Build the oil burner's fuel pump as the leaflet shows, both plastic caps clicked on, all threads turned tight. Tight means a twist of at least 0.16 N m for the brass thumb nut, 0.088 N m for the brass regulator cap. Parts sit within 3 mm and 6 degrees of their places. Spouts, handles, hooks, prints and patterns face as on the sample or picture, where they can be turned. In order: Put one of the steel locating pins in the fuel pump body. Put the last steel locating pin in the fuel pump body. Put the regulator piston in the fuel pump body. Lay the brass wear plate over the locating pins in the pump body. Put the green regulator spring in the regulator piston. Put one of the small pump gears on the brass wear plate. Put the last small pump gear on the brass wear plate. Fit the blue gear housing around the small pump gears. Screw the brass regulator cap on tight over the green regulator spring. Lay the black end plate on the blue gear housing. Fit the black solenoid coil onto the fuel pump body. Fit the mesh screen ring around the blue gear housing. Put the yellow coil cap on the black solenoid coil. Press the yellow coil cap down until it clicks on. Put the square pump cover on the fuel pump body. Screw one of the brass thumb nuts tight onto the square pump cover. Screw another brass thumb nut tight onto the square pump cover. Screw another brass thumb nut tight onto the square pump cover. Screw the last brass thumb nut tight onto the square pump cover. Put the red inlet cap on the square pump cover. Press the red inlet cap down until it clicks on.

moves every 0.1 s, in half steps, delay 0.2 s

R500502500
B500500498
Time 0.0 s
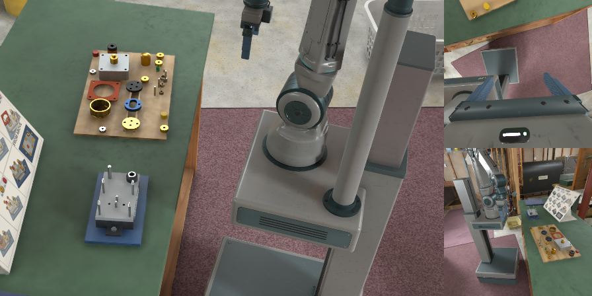C543 R535765632501600500523499597110e571658568

B498500491
B496500481
B494500470
B493500462
B492500454
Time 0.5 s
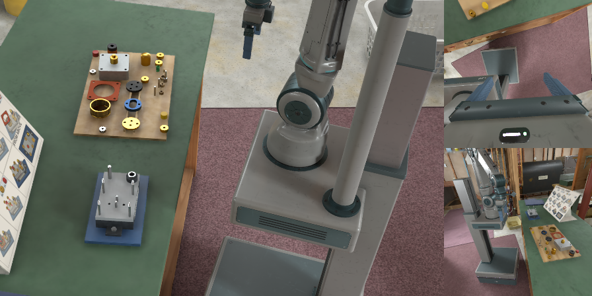C543 R537765633501600500525499597110e572658568

R501502502 B490501446
B488501438
B487501432
R502502499 B486501427
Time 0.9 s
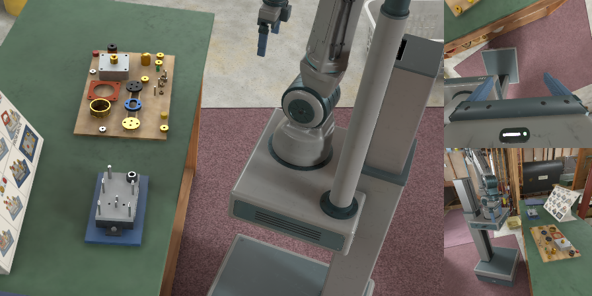C543 R549765636501600500536499593110e576658568

B485501421
B484501417
B484501414
B483502412
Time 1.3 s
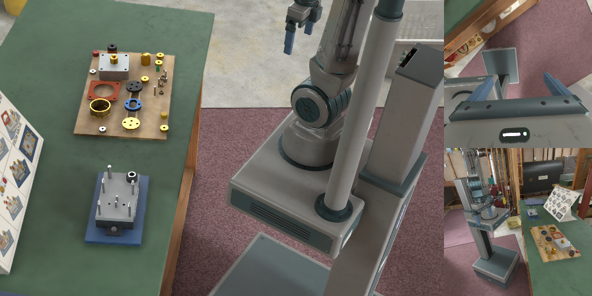C543 R571765639501600500554499584110e583658566

B483502410
B483502411
B484502414
B484502416
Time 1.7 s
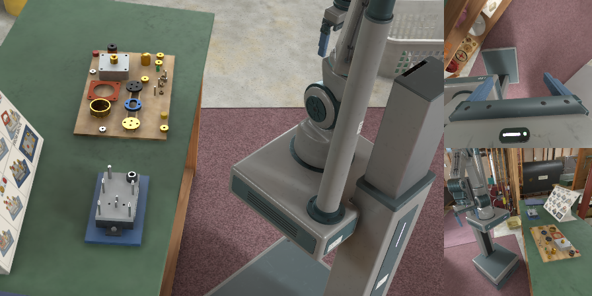C543 R597765636501600500573499568110e591658563

B485502419
B485501424
B486501430
B487501436
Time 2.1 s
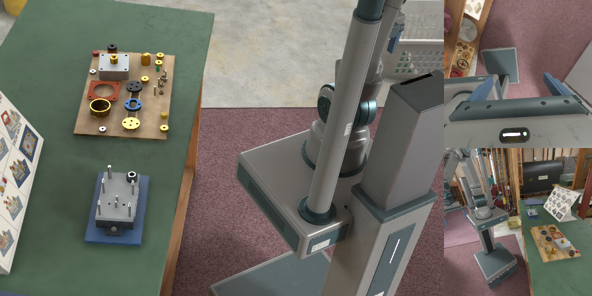C543 R621765627501600500588500548110e598658558

B489501441
B491501449
B492501457
B494501466
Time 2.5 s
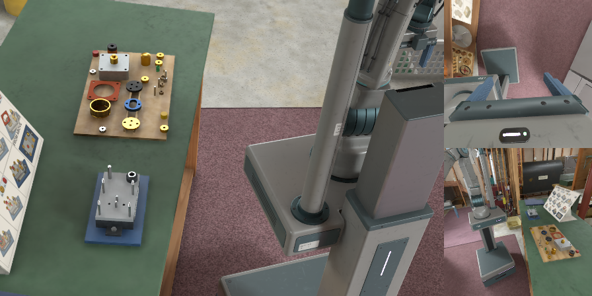C543 R638765617501600500595500531110e602658553

B496501476
B498501485
R498504502
B508501498
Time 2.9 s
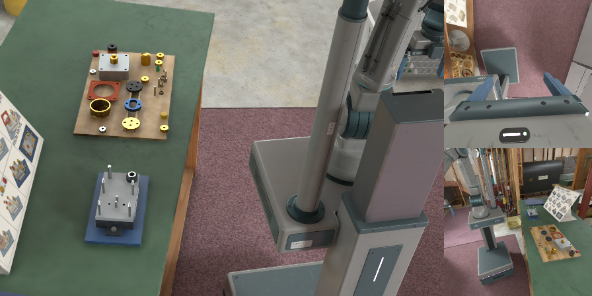C543 R646765610501600500598499521110e604658550

B522501501
B539501499
B551500495
B559500494
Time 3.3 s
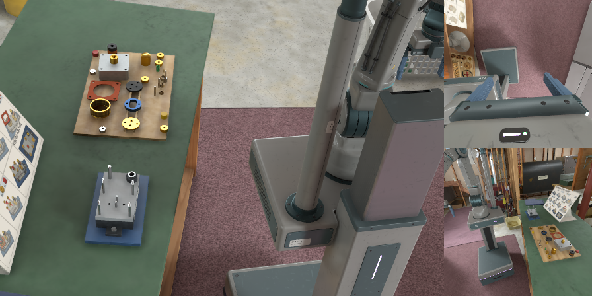C543 R645765612501600500598499521110e603658553

R500502502 B563500495
B563500496
B558499496
B549499497
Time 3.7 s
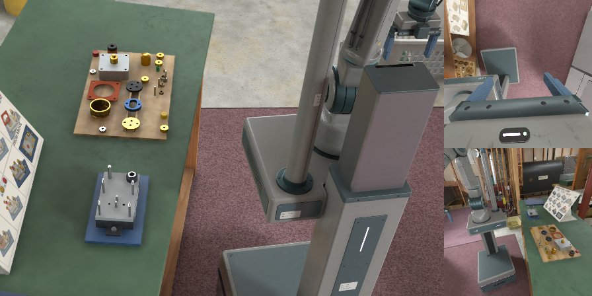C543 R641765635501600500598499521110e598658575

B537499498
B523499499
B509499500
B501499506
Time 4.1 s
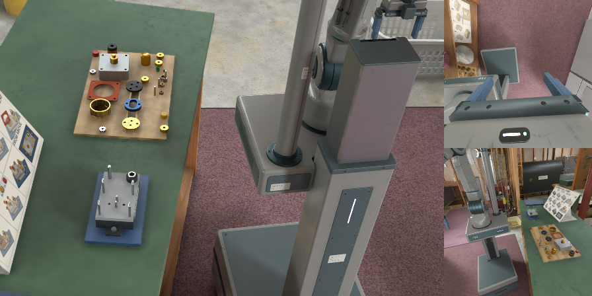C543 R636765656501600499598499521110e594658595

B499499516
B501499527
B503499535
B504500542
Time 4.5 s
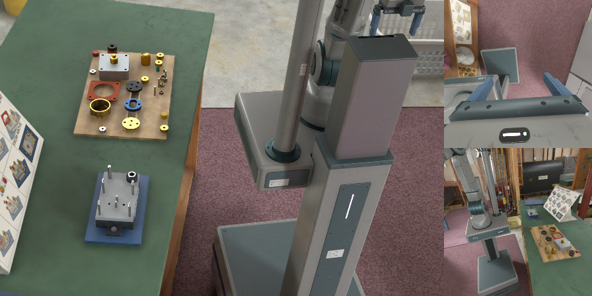C543 R636765658501600500598499521110e593658598

B504500549
B504500556
R498502500 B505500562
B506500568
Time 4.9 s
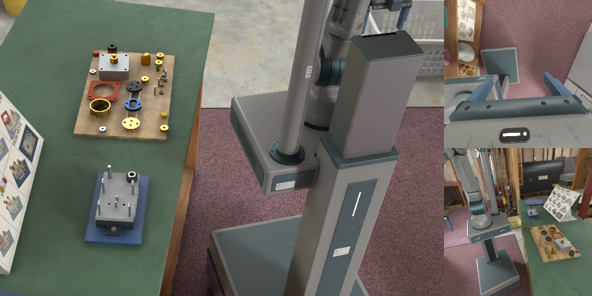C543 R627765664501600500595499532110e592658599

B506500574
B506500579
R500502500 B506500582
B507500586
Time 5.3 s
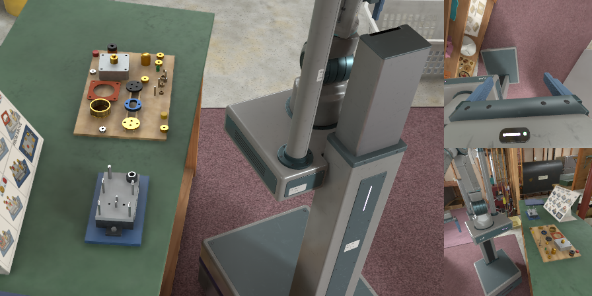C543 R611765671501600500587499549110e589658601

B507500588
B508500590
B507500591
B507500591
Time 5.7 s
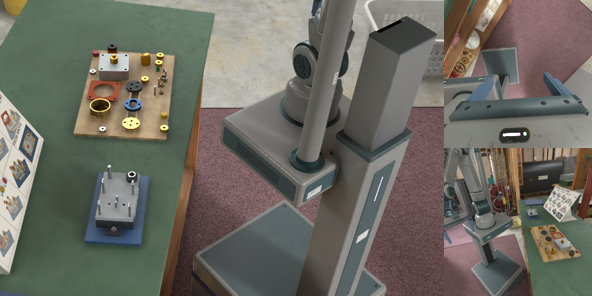C543 R590765677501600500573499568110e585658603

B507500590
R500502500 B507500587
B507500585
B507500581
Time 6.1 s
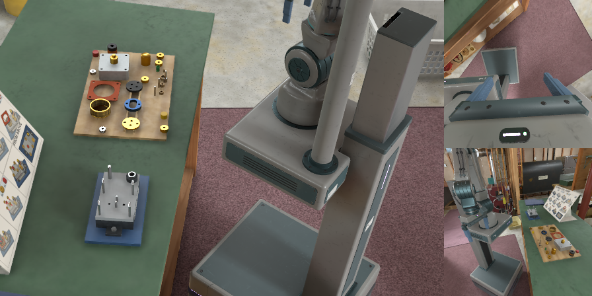C543 R567765676501600500554499584110e580658604

B507500576
B506500571
B505500565
B505500558
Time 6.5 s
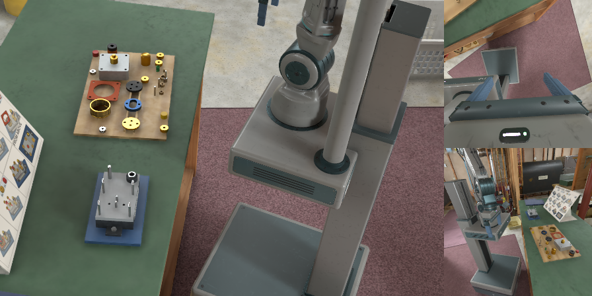C543 R546765672501600500534499594110e575658604

B504500550
B504500543
B503500535
R503502501 B502500526
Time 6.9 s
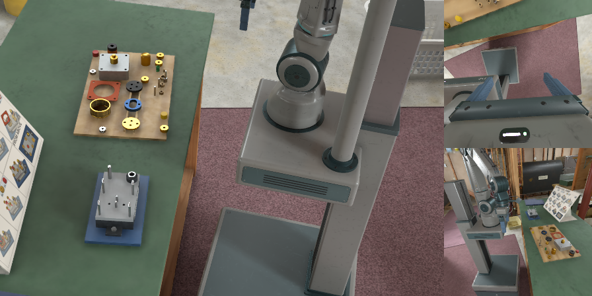C543 R532765665501600500517499598110e572658603

B501500517
B501500508
hold
hold
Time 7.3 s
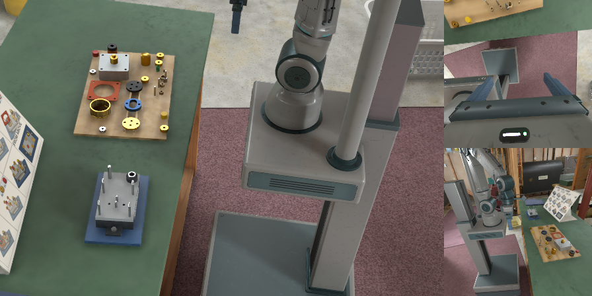C543 R526765661501600501509499600110e571658602

hold
R490506497500500500460 B500500500
R476514494500500500460
R455524489500500500460
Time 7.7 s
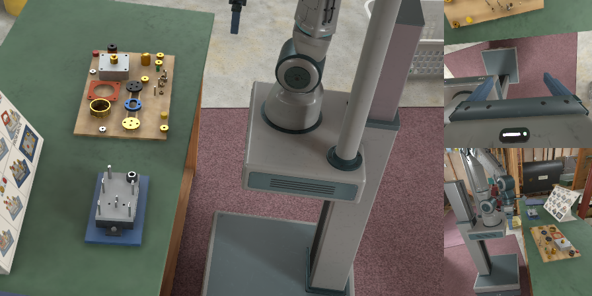C543 R525765661500600501509499600110e570658602

R435534485500500500460
R419542481500500500460
R409546478501500502482
R406548476
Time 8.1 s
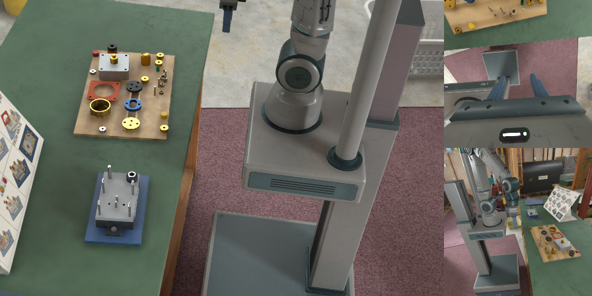C543 R517769659501600500509499600037e562658604

R406550475499500503500
R405550477
R405550477
R406552476
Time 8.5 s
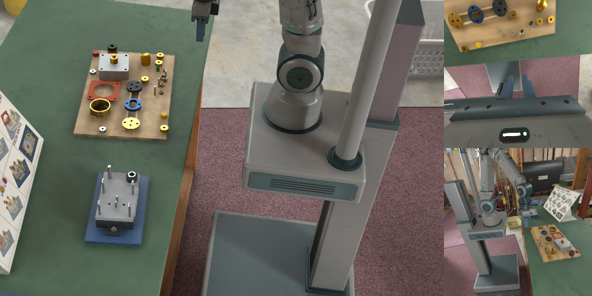C543 R499778654500600500509499600019e543661605

R408552476
R411552477499500503500
R416552479
R432546482
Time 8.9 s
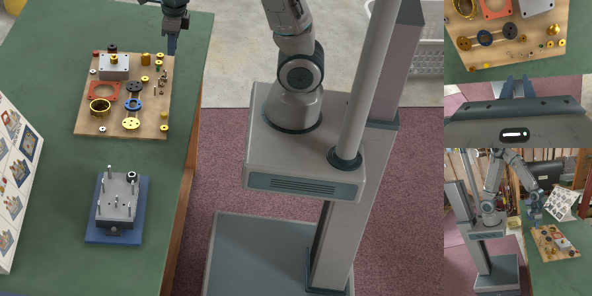C543 R480788649500600500509500600019e524667606

R448538487501500502500
R467528491
R480522497
R491516499
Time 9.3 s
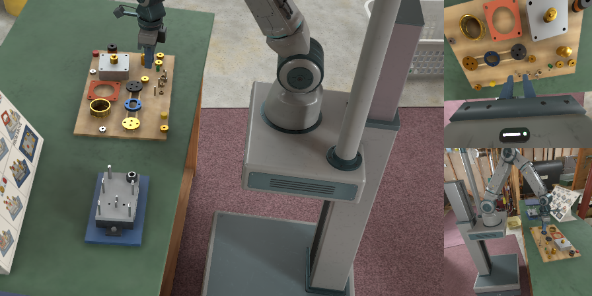C543 R465797645499600500509500600019e511675606

hold
R500504500
hold
hold
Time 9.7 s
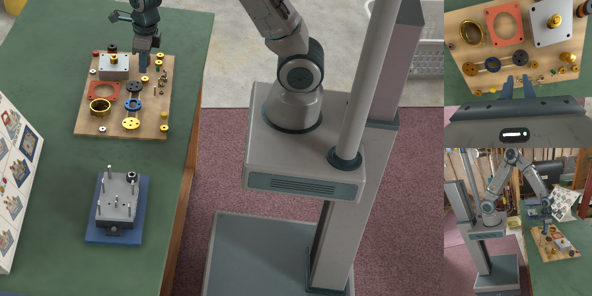C543 R462800645499600500509500600019e508677606

hold
hold
hold
R500504500
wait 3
R510508498
R521518494
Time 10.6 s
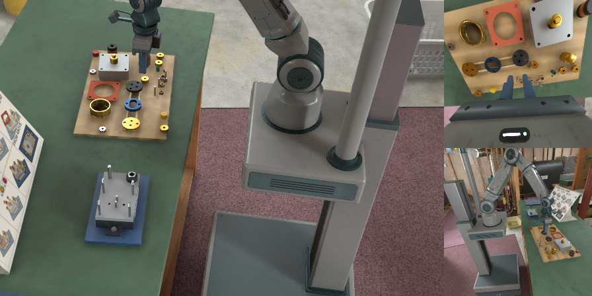C543 R462801645498600500509500600019e508677607

R533528492499500498500
R537534491
R531532493499500498500
R519524495
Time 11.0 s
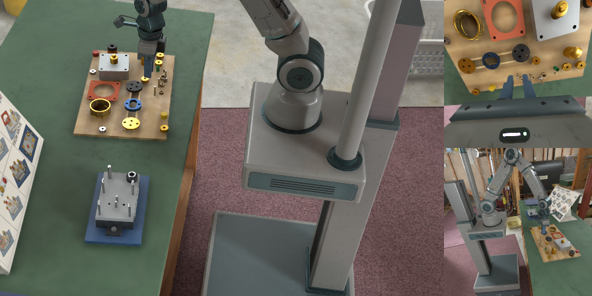C543 R467804644499600500509500600019e508677607

R509516497
R504510499
hold
hold
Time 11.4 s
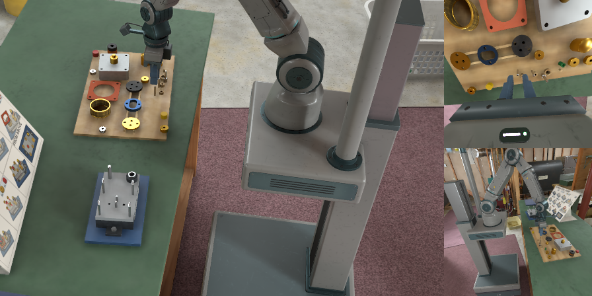C543 R471809643500600500509500600019e507678609

R498512501
R497522499
R497536499e478518499
R500542500e475522503
R500538500e481518507
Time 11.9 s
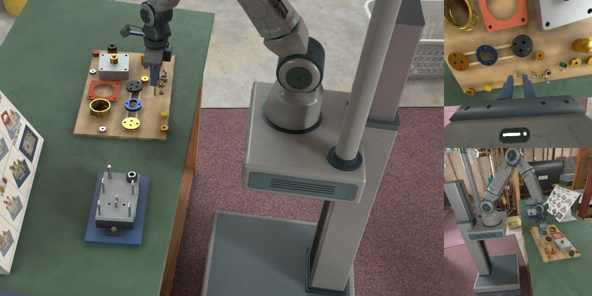C543 R470811643500600499509501600019e506679610

R501526502e488510509
R501514502e495504504
R500508500
hold
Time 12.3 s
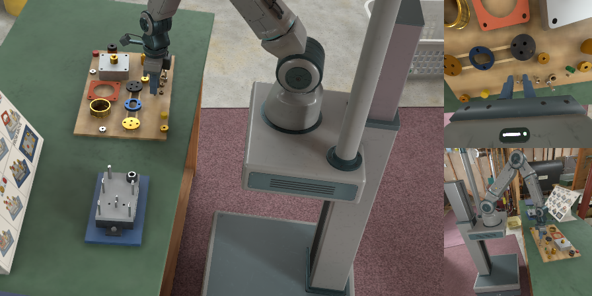C543 R470817643500600500509500600019e501683611

hold
R500502500502500499481
hold
hold
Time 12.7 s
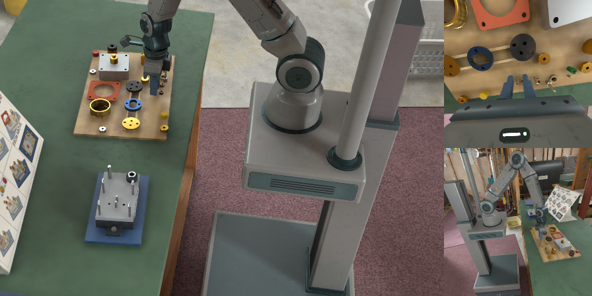C543 R470818643500600500509500600019e501684611

hold
R500500500
R500490500
R501478496
R498470484
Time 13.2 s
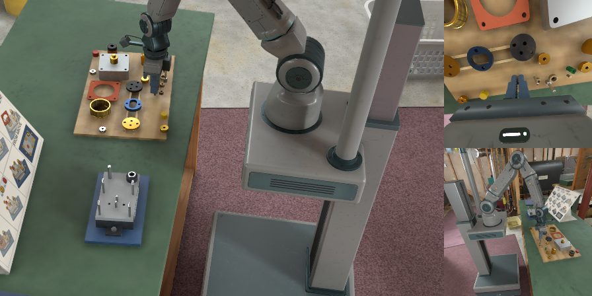C543 R470818643500600500509500600003e501684610

R497466467
R491462440
R488460415500498500500
R487462398
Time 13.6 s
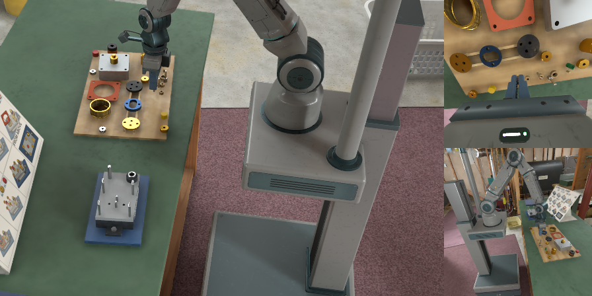C543 R470811638500600500509500600003e504680606

R487464394499498498500
R486466392497498499500
R485468393498496501500
R485472393
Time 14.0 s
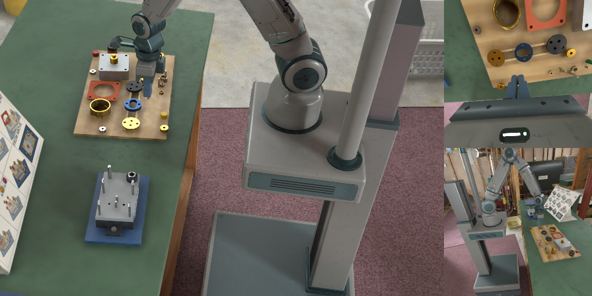C543 R467803618500600500507500600003e511674593

R484472391500498500500
R486474390499498498500
R486474390
R486478390500498500500
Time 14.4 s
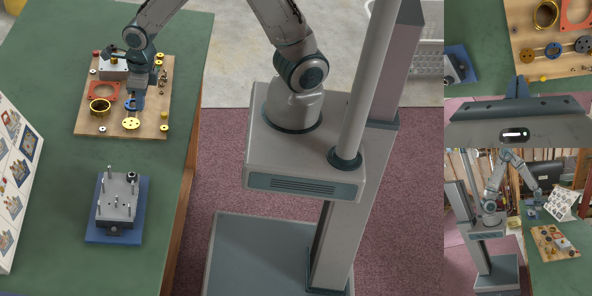C543 R464796596500600500506500600003e518671583

R484478391500498500500
R483482389500496500500
R483484389e513508453
R485488388e510512452
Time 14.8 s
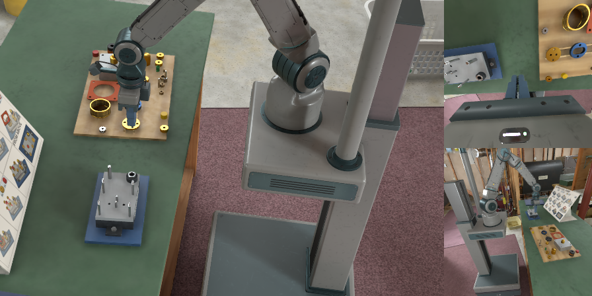C543 R461791573500600501504499600003e523671574

R487490388499498498500e506516453
R485494388e501520455
R483502389498498501500e497524450
R483512389498496501500
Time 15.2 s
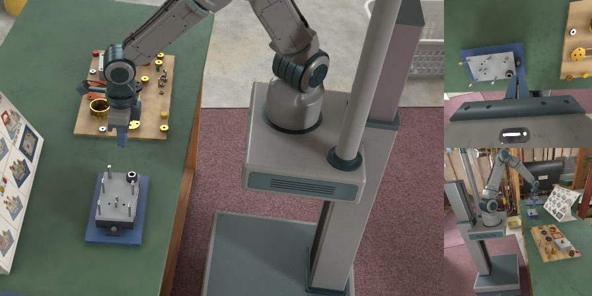C543 R457788551501600501503499600003e524674564

R485522395
R488536415
R493544439
R495542468
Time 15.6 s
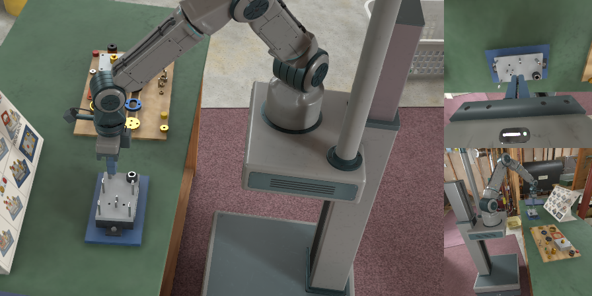C543 R454790531501600500501500600003e522680553

R497534486
R499522496500498500500
R500514500
hold
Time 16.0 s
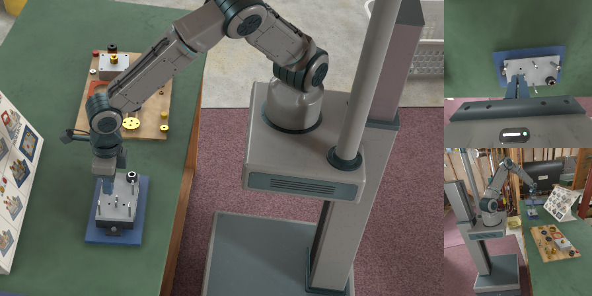C543 R453799522501600500501500600003e518686547

hold
hold
R498510505
R497520510499500503500
R496532512
